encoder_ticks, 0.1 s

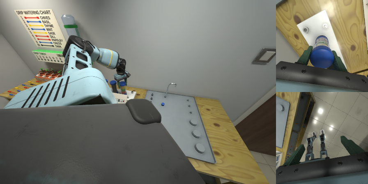R joints 105 39 -56 131 -71 116 -85, 325 -168 348, 0 0 -100, 0 -100 0, 110. L joints 31 106 -51 75 -61 59 72, 263 746 134, 0 1 -100, -97 -24 0, 56. Torso joints 461. Base. Head 66 39. Camera 114 78 608, 32 71 -63, 91 -41 0
3245,2492,1413,3534,1236,3364,1079,110,2405,3250,1464,2898,1351,2716,2865,56,461,0,0,2048,2798,2495

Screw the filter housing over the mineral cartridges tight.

3245,2491,1413,3533,1235,3364,1078,110,2441,3236,1453,2887,1330,2738,2566,48,460,0,0,2048,2798,2495
